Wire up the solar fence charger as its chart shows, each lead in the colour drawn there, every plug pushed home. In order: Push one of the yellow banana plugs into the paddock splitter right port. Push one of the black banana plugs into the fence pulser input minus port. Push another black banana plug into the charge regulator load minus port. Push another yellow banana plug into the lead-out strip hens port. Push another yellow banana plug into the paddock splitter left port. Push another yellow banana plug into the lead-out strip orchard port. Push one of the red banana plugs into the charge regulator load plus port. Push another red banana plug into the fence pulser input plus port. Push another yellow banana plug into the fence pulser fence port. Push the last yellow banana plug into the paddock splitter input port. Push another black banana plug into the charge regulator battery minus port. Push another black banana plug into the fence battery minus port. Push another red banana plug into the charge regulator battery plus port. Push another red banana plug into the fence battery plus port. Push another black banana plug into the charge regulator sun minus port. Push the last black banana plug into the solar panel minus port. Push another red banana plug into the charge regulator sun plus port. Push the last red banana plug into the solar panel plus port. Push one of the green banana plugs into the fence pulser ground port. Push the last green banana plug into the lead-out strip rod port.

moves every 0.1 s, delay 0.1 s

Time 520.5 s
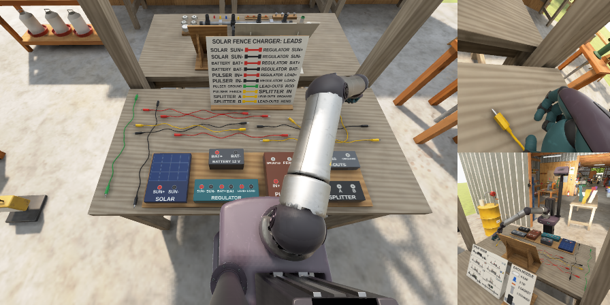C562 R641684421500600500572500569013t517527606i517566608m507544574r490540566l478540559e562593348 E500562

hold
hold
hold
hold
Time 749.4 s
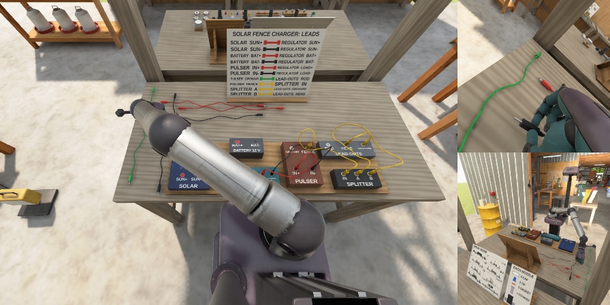C562 R412687401500600500490500599000t518535606i519555609m507543565r491540558l479541553e466589314 E500562

hold
hold
Rm500501499r500502499
hold
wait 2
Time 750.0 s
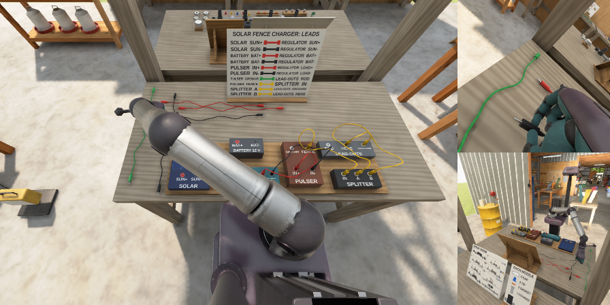C562 R411686401500600500490500599001t518535606i519555609m507545563r490543556l478542551e467589314 E500562

R501490499499500502500
R501479498499499503500
R502459498498499507500
R503444496498498510500
R505432489498497513500
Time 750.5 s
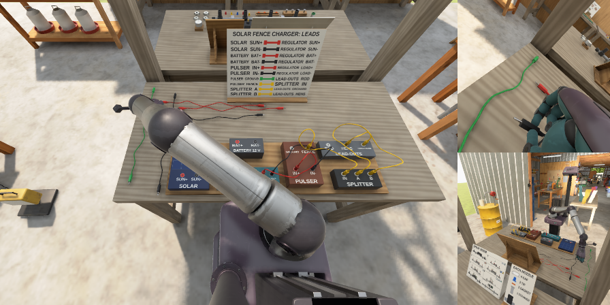C562 R411678400495600499489501599001t518535606i519555609m507545563r490543556l478542551e470579314 E500562

R507430478498496515500
R509438461499495514500
R511451446501496512500
R513470432504497507500
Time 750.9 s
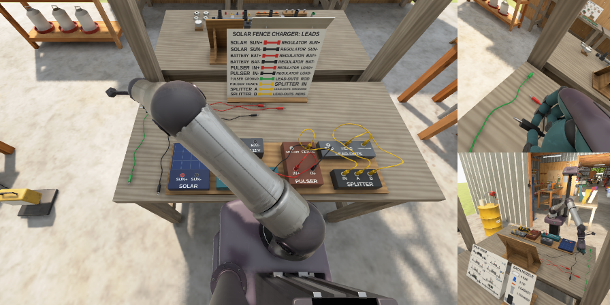C562 R413656392479598497484500599001t518535606i519555609m507545563r490543556l478542551e480557306 E500562

R518485427506500501500t502521486i506476478
R526495429509504493500e486481415
R535498435511507485500e484493410
R544498445513510476500e486502416
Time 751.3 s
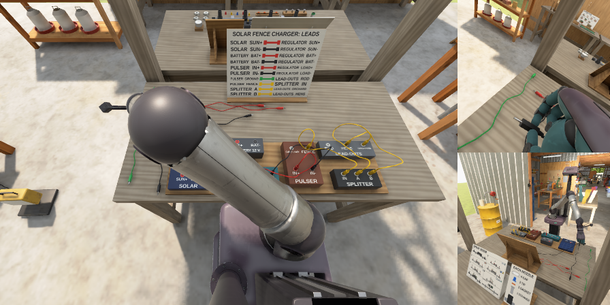C562 R419651369479598505485492599001t518535606i519555609m507545563r490543556l478542551e478548279 E500562

R551498453512513469500
R555498462509515464500
R557499469505516461500
R559499475499517461500
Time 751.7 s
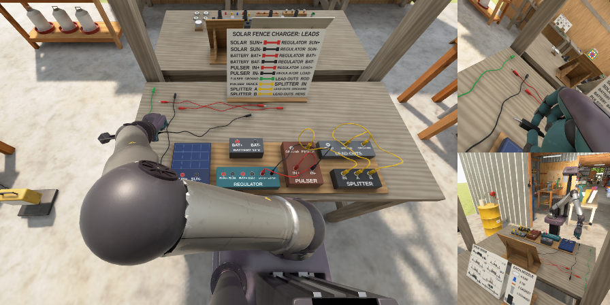C562 R437650354515598517495484599001t518535606i519555609m507545563r490543556l478542551e475550260 E500562

R561500479495519461500
R564501482490521463500
R567502483487522465500
R570503483485523468500
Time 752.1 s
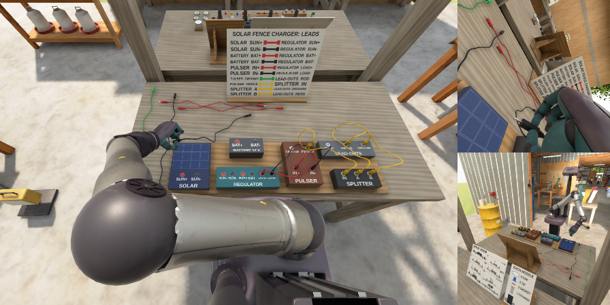C562 R459650346557582503510490599001t518535606i519555609m507545563r490543556l478542551e472554262 E500562

R573503483485523472500
R575502482488518479500
R576500481492512487500
R576500479
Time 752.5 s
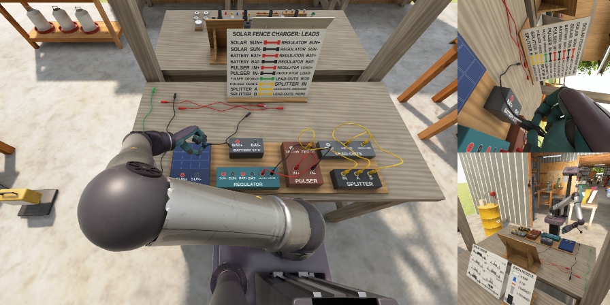C562 R484650338575561475532499595001t518535606i519555609m507545563r490543556l478542551e471555268 E500562

R576500478t501521487i506475477
R576502478
R575505478
R570514480
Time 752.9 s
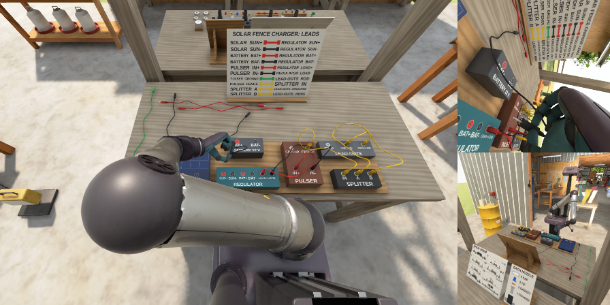C562 R510651331576558471535500594001t518535606i519555609m507545563r490543556l478542551e477548265 E500562

R562524482
R542535488
R522541493
R508538497
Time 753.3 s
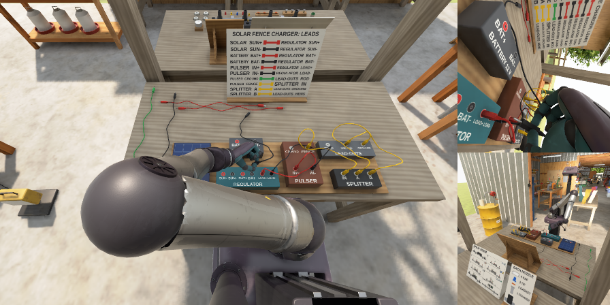C562 R528660326577557471535500594001t518535606i519555609m507545563r490543556l478542551e470554267 E500562

R502529499500500500500
R501517500
hold
hold
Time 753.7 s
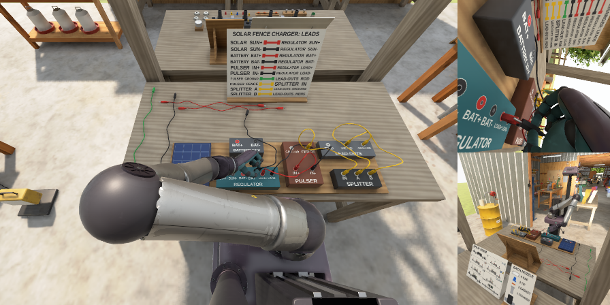C562 R529669325577557471535500594001t518535606i519555609m507545563r490543556l478542551e465562269 E500562

hold
hold
Rt502520488i506475476
hold
R501500500
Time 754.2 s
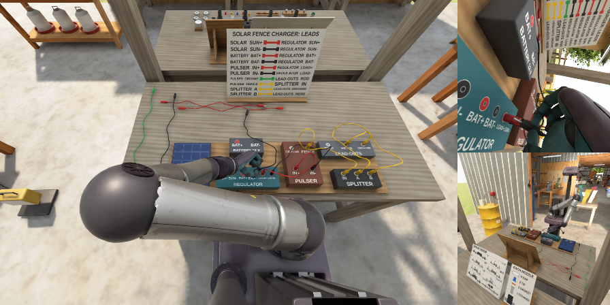C562 R529669325577557471535500594001t518534606i519555609m507545563r490543556l478542551e465562270 E500562

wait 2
R504507501
R506513502
R506518502
R505517501
